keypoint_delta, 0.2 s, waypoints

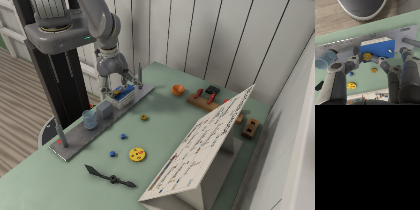R -147 566 694, 4 100 3, 76 -5 65, 19, tips 0 -23 175, 30 98 175, 0 19 177, -30 102 174. Base. Camera 665, 3 68 74, 100 -4 0

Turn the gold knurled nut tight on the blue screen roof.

R498499503509500511487501491t500518493i500497500m500475489r500504497 B500500500
